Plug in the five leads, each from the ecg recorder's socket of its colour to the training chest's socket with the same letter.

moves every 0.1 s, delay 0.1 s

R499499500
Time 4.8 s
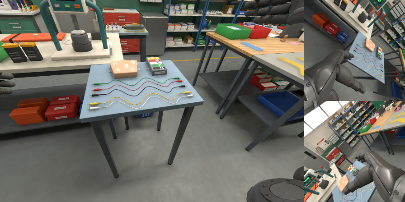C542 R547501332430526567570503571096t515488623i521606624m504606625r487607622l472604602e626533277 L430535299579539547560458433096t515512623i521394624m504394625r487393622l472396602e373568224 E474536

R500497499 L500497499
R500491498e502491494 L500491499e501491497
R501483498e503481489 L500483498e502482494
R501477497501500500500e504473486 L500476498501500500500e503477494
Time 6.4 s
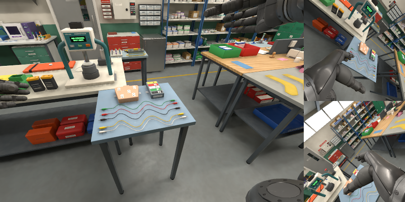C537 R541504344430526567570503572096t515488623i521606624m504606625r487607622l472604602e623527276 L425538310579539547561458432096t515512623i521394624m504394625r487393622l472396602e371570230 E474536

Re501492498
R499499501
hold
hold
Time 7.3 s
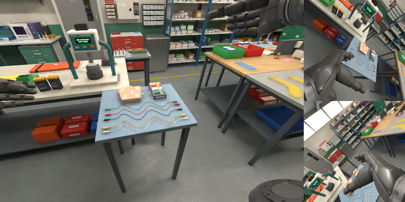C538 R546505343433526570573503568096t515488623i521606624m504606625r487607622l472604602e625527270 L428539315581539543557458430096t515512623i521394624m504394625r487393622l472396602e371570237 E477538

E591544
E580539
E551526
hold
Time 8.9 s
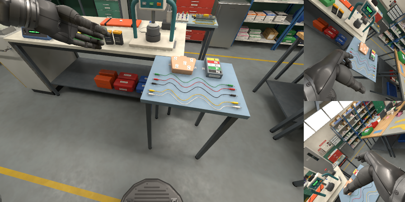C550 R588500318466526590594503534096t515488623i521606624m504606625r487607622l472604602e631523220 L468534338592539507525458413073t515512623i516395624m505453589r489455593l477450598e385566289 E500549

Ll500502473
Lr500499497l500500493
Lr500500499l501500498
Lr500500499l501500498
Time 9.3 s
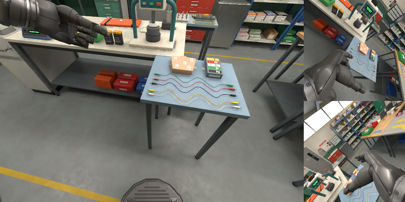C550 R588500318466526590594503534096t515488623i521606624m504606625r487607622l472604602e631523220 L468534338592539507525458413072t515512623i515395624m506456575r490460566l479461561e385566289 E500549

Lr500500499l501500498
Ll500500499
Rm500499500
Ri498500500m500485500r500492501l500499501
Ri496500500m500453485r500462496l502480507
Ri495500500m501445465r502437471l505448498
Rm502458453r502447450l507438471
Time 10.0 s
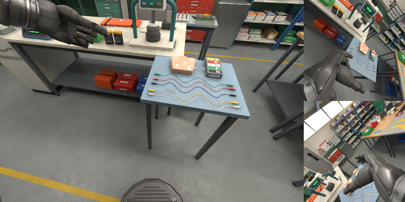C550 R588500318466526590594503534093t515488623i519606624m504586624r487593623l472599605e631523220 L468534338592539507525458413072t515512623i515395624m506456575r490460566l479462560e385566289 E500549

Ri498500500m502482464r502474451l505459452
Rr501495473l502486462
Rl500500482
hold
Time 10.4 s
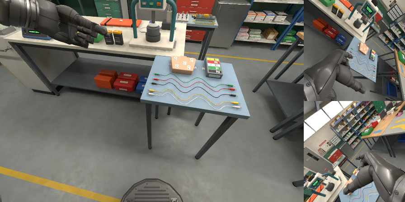C550 R588500318466526590594503534072t515488623i516605624m506544576r490540569l478538565e631523220 L468534338592539507525458413072t515512623i515395624m506456575r490460566l479462560e385566289 E500549

Rr500500499
hold
Rr500501499
hold
R501501502t500504501i500496501 L498502501t500496501i500510502
R505507505498501500500t500510501i500491501 L495506501500498502500t500490502i500515502
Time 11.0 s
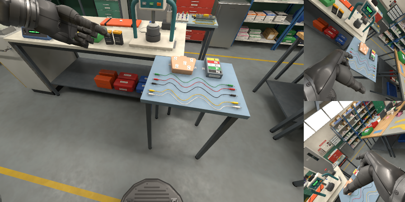C550 R588501318466526590594503534070t515489623i516604624m506543575r490540566l478538560e632523220 L468535339592539507525458413070t515511623i515397624m506456575r490460566l479462560e385566289 E500549

R511517510496502500500t500511501i500489501 L491512500501497504500t500489501i500516501
R517529517495502500500t500513500i500487500 L486520500501495507500t500487500i500511500
R520537521493501500500t500512500i500487500 L483526501501494508500t500490500i500511500
R518542522492501500500t500513500i500487500 L482528501501494509500t500489500i500512500
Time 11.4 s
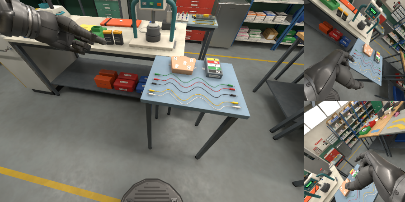C550 R593510323468532589595505532050t515502624i516590625m506543575r490540566l478538560e634528224 L463541339588545513533461414048t515498625i515414625m506456575r490460566l479462560e382567286 E500549

R515545521491500499500t500514500i500487500 L481529501501494509500t500488500i500511500
R509546520491499498500t500512500i500488500 L480529501501494509500t500490500i500512500
R505547519491498498500t500510500i500488500 L480529501501493510500t500490500i500512500
R500548518491498497500t500509500i500489500 L480528500501493510500t500491500i500506500
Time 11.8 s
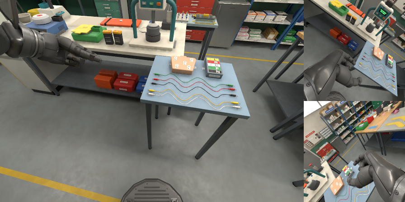C550 R599532333467545583594508533024t515519624i516572625m506543575r490540566l478538560e637540230 L454556339579558523547468418026t515484625i515430626m506456575r490460566l479462560e375569275 E500549

R496548516490497497500t500509500i500496500 L480529500501494509500t500490500i500505500
R492548516490496496500t500503500i500496500 L481528501501494509500t500499499i500504499
R490547515491494496500t500503500 L482528501501494509500t501487497i502517495m500500498r500500498l500499498
R486547513491493495500t500505499i500493499m500500499r500500499l501501499 L482528501501493509500t500497500i500501500m500500499r500499500l500499499
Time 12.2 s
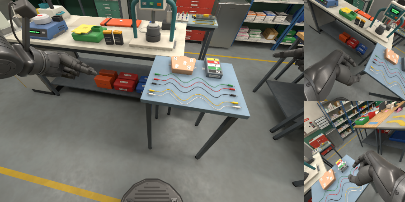C550 R596553339465557574592508538014t515526624i516566625m506543574r490540566l478538560e638545237 L446568339568567530558477422013t515475624i516439624m506456574r490460566l479461560e372570266 E500549

R483547510491493494500t500501500i499500500m500501500r500500499 L481529500501493509500i499496501m500500501r500500501
R479546508492492494500t500505499i500495499 L481528501501494509500t500498500i500499501m500500501r500500501
R477545507492491494500t500500501i500502500r500500501 L482529501501494509500t499499500i499496500
R475543505492490493500 L482528501501493509500
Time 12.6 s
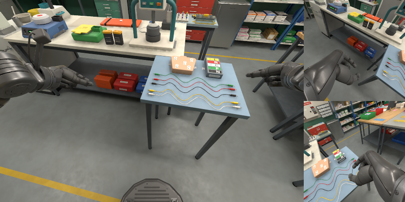C550 R587574343462569562588505548008t515530624i516562625m506544574r490540566l479539559e637558247 L437581340555575537568486428008t515471624i516439625m506456574r490460566l479461559e369571259 E500549

R473543503492490493500 L482529500501493509500i499496501
R472542500493489492500t500499500 L482528500501494509500
R474537498494489492500 L483526501501494509500
R480527497495491494500 L487519501501495507500
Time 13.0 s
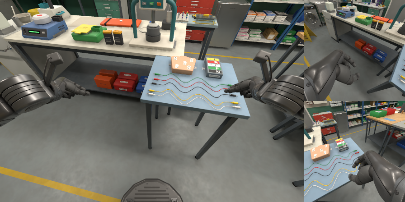C550 R577590342462578550580501560011t515528625i516565625m506544575r490540566l479539559e635568253 L430592340543580542575496433011t515471624i515435626m506456574r490460566l479461559e368571256 E500549

R487517498497494496500 L492512500501497504500
R494507499 L497505500
hold
hold
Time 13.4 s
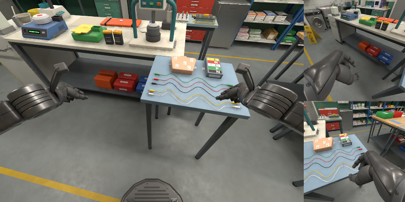C550 R572597341463582544576499565011t515528625i516565625m506544575r490540566l479539559e633574257 L427597340537582545577500436011t515471624i515435626m506456574r490460566l479461559e368573254 E500549

L500499500
hold
hold
R501499501
hold
L500499500
R500499500
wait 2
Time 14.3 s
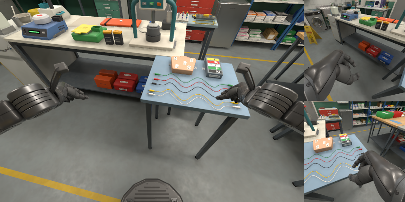C550 R573596342463582544576499565011t515528625i516565625m506544575r490540566l479539559e633574257 L427597340537582545577500436011t515471624i515435626m506456574r490460566l479461559e368573254 E500549

B504498498
B513493494
B523487490
B533482486
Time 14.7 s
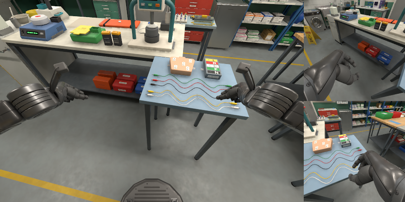C550 R573596343463582545576499565011t515528625i516565625m506544575r490540566l479539559e634574259 L427597341537581545577500436011t515471624i515435626m506456574r490460566l479461559e369573257 E500549

B542477482
B548474479
B552471477
B555469475
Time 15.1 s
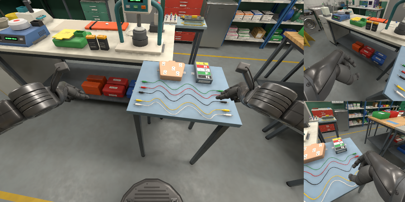C550 R573597342463582544576499565011t515528625i516565625m506544575r490540566l479539559e633574257 L427597340537582545577500436011t515471624i515435626m506456574r490460566l479461559e369573254 E500549

B556468475
B555469475
B552471477
B548474479
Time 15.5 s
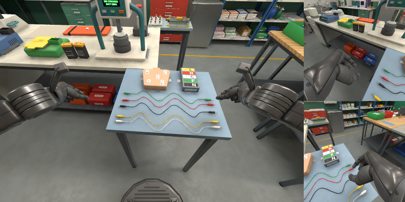C550 R573597342463582544576499565011t515528625i516565625m506544575r490540566l479539559e633574256 L427597340537582545577500436011t515471624i515435626m506456574r490460566l479461559e368573254 E500549

B539479482
L498498497500500500500 B531483486
B522488490
B511494495
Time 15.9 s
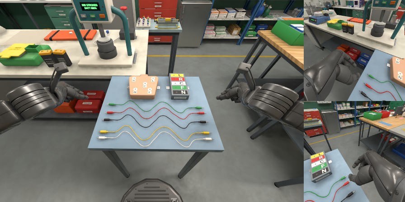C550 R572597341463582544576500565011t515528625i516565625m506544575r490540566l479539559e632573254 L427597339536582544577500436011t515471624i515435626m506456574r490460566l479461559e367572251 E500549

hold
hold
hold
hold
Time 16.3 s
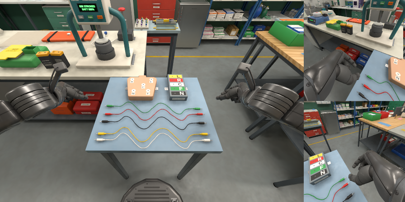C550 R573596341463582544576499565011t515528625i516565625m506544575r490540566l479539559e633573257 L427596340537582545577500436011t515471624i515435626m506456574r490460566l479461559e368572254 E500549

hold
hold
hold
hold
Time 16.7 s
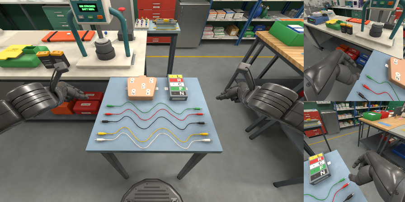C550 R572597342463582544576499565011t515528625i516565625m506544575r490540566l479539559e633574256 L427597340537582544577500436011t515471624i515435626m506456574r490460566l479461559e368573254 E500549

hold
R499500499498498496500 L501500499498502504500
R497501498495496491500 L503501498496504509500
R495504497494494487500 L505504497494506513500
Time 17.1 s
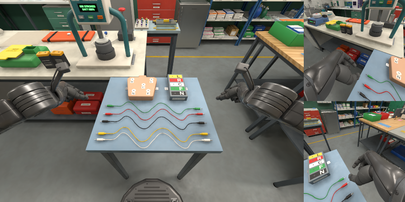C550 R572597341467585541574497567011t515528625i516565625m506544575r490540566l479539559e632575259 L427597340533585541575503434011t515471624i515435626m506456574r490460566l479461559e369574257 E500549

R493507494493493484500 L507506495493507516500
R492509491492492483500 L508508492492507517500
R491510490492492483500 L509511490492508517500
R491512489492493484500 L510512489492508517500
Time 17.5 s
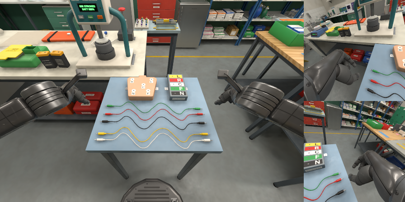C550 R570600338483594530566488574011t515528625i516565625m506544575r490540566l479539559e629578264 L429600336517594530567511427011t515471624i515435626m506456574r490460566l479461559e372577262 E500549

R491513489492493484500e489504519 L510513489492507517500
R491513489492493484500e490497521 L510513489493507516500
R491513489492492483500e491492522 L509513489493508516500
R491513489492492483500e490491523 L509513489492508517500
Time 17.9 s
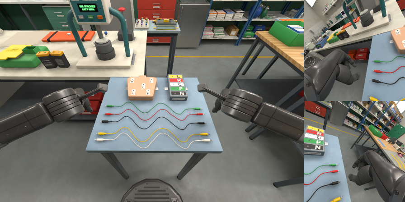C550 R567606333503598518554483582011t515528625i516565625m506544575r490540566l479539559e624579272 L433606331496598518555517418011t515471624i515435626m506456574r490460566l479461559e377581270 E500549

R491513489492493484500e489491524 L510513489492507517500e513497523
R491512490492494485500e488490524 L511513490493507515500e509477528
R492511491493494487500e489480525 L509511491494506513500e507460530
R492511490493494487500e487466529 L508511491493506513500e511454533
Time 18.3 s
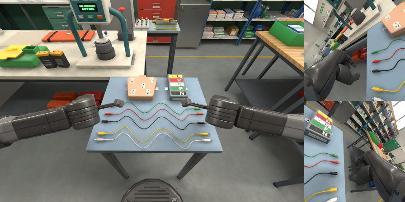C550 R564612328525596509541481589011t515528625i516565625m506544575r490540566l479539559e620575282 L436612327475596509541520411011t515471624i515435626m506456574r490460566l479461559e382579280 E500549

R492513489492493486500e480457535 L508513489492506515500e520454536
R491514488492493484500e471457538 L508514488492507516500e529457538
R492514487492493484500e463464537 L508514488492507516500e536463535
R492514488492493483500e459472534 L508515488492507517500e543471534
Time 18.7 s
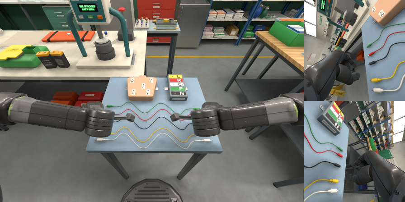C550 R561618323545589503527483595011t515528625i516565625m506544575r490540566l479539559e611559296 L439618322455589503528518406011t515471624i515435626m506456574r490460566l479461559e390560295 E500549

R492514488491493483500e455479530 L508515488492507517500e545478531
R493514489492493484500e455488526 L508514490492507517500e544488524
R494513491492493484500e458493521 L507513492492507516500e542493519
R495513494492493484500e460497517 L505513493492508516500e540497515
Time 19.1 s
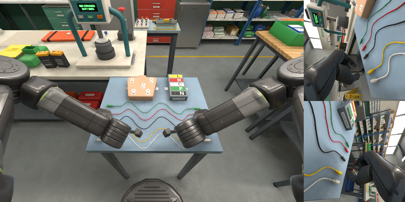C550 R559623318566575500513488598011t515528625i516565625m506544575r490540566l479539559e592550309 L442623318434575499515512402011t515471624i515435626m506456574r490460566l479461559e409550308 E500549

R495511495492493484500e462500514 L504512495492508516500e539499512
R496509496492493485500e468501510 L503509496493507515500e533500510
R498506498494495489500e477501506 L502505498494505512500e523502506
R499503499496497493500 L501502499496503508500e515501503
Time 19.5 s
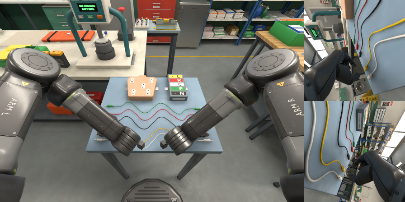C550 R558628317582557500501499600011t515528625i516565625m506544575r490540566l479539559e574550315 L443628316418557500502502400011t515471624i515435626m506456574r490460566l479461559e427550314 E500549

L501501499
R500499499500499499500
hold
hold
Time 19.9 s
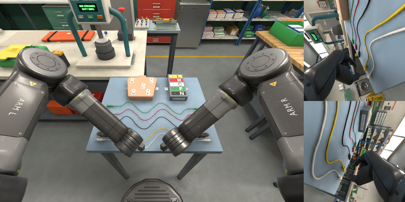C550 R558628317584554500500500600011t515528625i516565625m506544575r490540566l479539559e572550316 L443628316416554500501500400011t515471624i515435626m506456574r490460566l479461559e429550314 E500549

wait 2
R499499498 L500499498
hold
L500499498
hold
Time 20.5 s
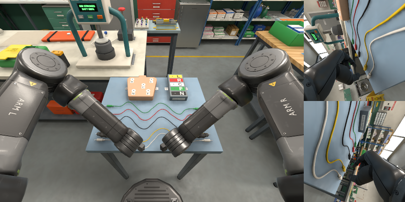C550 R558628317584554500500500600011t515528625i516565625m506544575r490540566l479539559e572550316 L443628316416554500501500400011t515471624i515435626m506456574r490460566l479461559e429550314 E500549

hold
R500506500 L500506500
R501513500 L500513501
R501517500 L500517501
R501516500500499500500 L500515501
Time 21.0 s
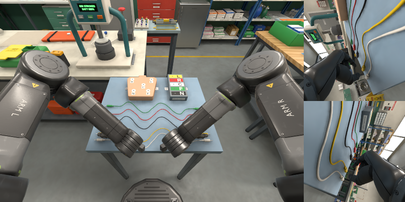C550 R558632317584554500500500600011t515528625i516565625m506544575r490540566l479539559e571553316 L443632317416554499501500400011t515471624i515435626m506456574r490460566l479461559e430554315 E500549

R500512500 L500511500
R500506499 L500506499
R500502499 L500503499
hold
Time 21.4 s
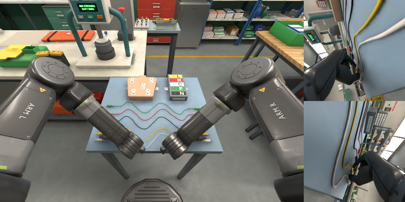C550 R558636317584554501499500600011t515528625i516565625m506544575r490540566l479539559e570556316 L443636317416554499501500400011t515471624i515435626m506456574r490460566l479461559e430556315 E500549

Ri499500501
hold
Ri500501501
Ri500501500
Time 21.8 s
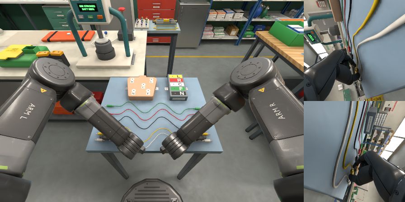C550 R558636318584554501499500600011t514528625i515564626m506544574r490540566l479539559e570556316 L443637317416554500501500400011t515471624i515435626m506456574r490460566l479461559e431557315 E500549

hold
Li500499499
hold
Rt502500499 L500500499
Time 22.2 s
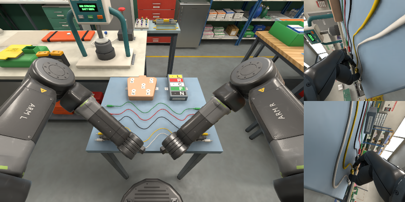C550 R558636318584554501499500600011t514528625i515565625m506544575r490540566l479539559e570556316 L443637317416554500501500400011t515471624i515435625m506456574r490460566l479461559e430557315 E500549

Ri500502500
L500500499t501499500
Rt502501500 Lt501491498i501507499m500500498r500500498l500500499
Rt501500500i500499500 Lt502484495i502514496m500500497r500500497l500500497
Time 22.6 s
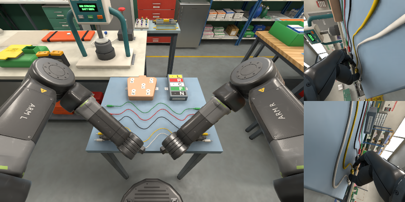C550 R558636318584554501499500600012t515528624i515565625m506544575r490540566l479539559e570556316 L443637317416554500501500400011t514471624i515435625m506456574r490460566l479461559e430557315 E500549

Rt501506499i501493498m500499498r500500498l500500499 Lt503481494i503518494m500500497r500500497l501500497
Rt501513497i502486496m500500497r500500497l500500497 Lt502490497i502511497m500500497r500500497
Rt502515496i503484495m500500497 Lt500500501i500502500m500500497r500500497l501499498
Rt501510497i501490497m500500497r500500497 Lt499507502i499495501m500500497r500500497l501499498
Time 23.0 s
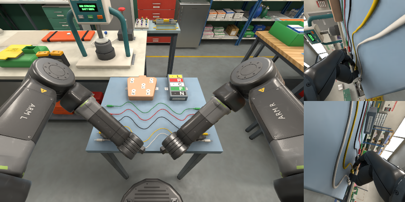C550 R558636318584554501499500600004t515533623i516560624m506544573r490540565l479540558e570556316 L443637317416554500501500400000t515462622i516441623m506456571r490460563l479461556e430557315 E500549

Rt500501500i500497500m500500497r500500497l501501498 Lt500504501i500496501m500500497r500499498l500499498
Rt501505499i501493498m500500497l501501498 Lt501498500i500501500m500500499l499500500
Rt501507498i501492497m500500497r500500497l500501498 L500500499t501490497i501509498m500500499l500500499
Rt501509497i501490497m500500497l500500498 Lt502488497i502511497m500499498r500499498l500500498
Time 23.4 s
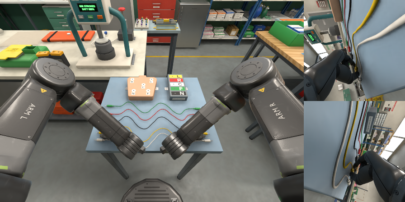C550 R558636318584554501499500600001t515535623i516558624m507544569r490540561l479540555e570556316 L443637317416554500501500400003t515465623i516439624m506456568r490459560l478460554e431557315 E500549

Rm500500497r500501497l500500498 Lm500500497
R500497498m500500497r500501497l500500498 L500497499i502511497m500500497r500499498l500499498
R500492499500501501500t501510498m500500497l500501498 L500492499500500499500m500499497r499499498
R500482501501501506500t501508498i501492497r500501498 L501482501501500495500t500493498i501509498l500499499e490482499
